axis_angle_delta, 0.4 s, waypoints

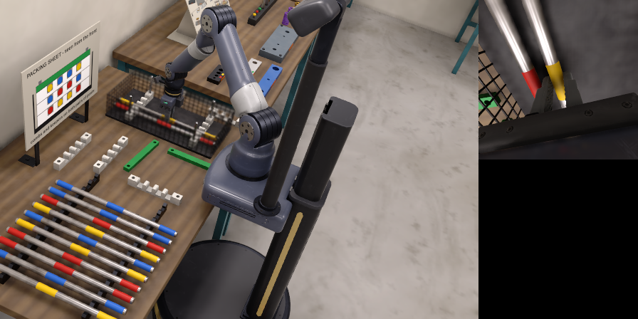R 464 -219 839, 1 0 -100, 1 -100 0, 19. Base. Camera -166 1386 2137, 14 -76 -64, -91 -35 21

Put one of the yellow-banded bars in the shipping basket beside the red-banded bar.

position: -0.1 0.1 -0.4; gripper: 0.0
base: 0.0 0.0 0.0
